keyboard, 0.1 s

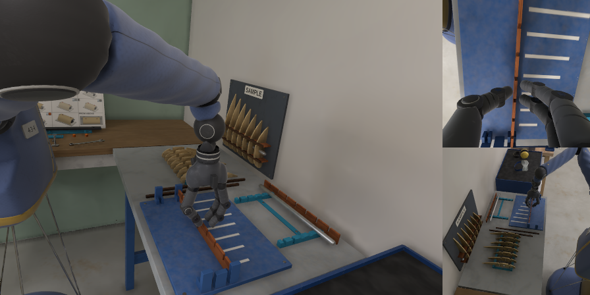R 3 427 641, 5 100 4, 89 -6 46, 13, tips 0 -18 176, 15 17 178, -15 17 178. Base. Camera 497, 4 32 95, 99 -11 0

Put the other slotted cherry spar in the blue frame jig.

> d5 r10 w3
